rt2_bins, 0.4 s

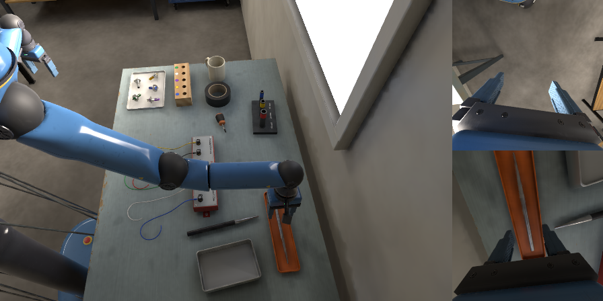R 204 -793 60, -9 -3 -100, -34 94 0, 59. L 589 306 122, 0 0 -100, 0 100 0, 94. Base. Camera -188 -728 976, 54 15 -83, 24 -97 -2

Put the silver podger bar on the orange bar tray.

0 128 128 167 128 128 128 1 128 128 128 128 128 128 0 128 128 128
